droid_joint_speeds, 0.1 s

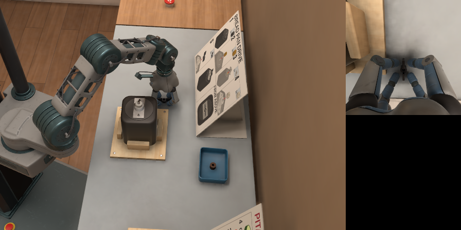R joints -2 -63 39 89 0 53 -6, 417 404 19, 0 0 -100, 33 94 0, 35, tips 0 -27 157, 28 0 157, 0 28 157, -28 0 157. Torso joints 510. Base. Camera 860 -593 1360, -22 56 -80, 91 41 3

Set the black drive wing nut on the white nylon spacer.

[0.00, 0.00, 0.00, 0.00, 0.00, 0.00, 0.00, 0.83, 0.000, 0.000, 0.000, 0.000, 0.000, 0.000, 0.000, 0.000, 0.000, 0.000, 0.000, 0.000, 0.000, 0.000, 0.000, 0.00]
